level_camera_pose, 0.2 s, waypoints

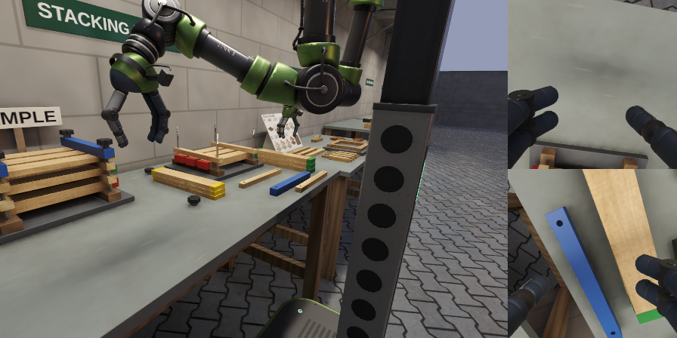R 182 199 1343, -1 100 0, -78 -1 -62, 73, tips 0 -45 146, 12 44 146, -12 44 146. L -223 94 526, -1 100 0, -50 0 -87, 57, tips 0 37 145, 12 -37 147, -12 -36 147. Base. Camera 354, 1 28 96, 100 -4 0
R546550586499600500422499438073t500500500i500500500m500500500 L444524381499600500450500413057t500500500i500500500m500500500 B500500500

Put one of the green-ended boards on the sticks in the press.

R544550586499600500422499438073 L443524382500600500450500413056i500501500m500501500 B502501501
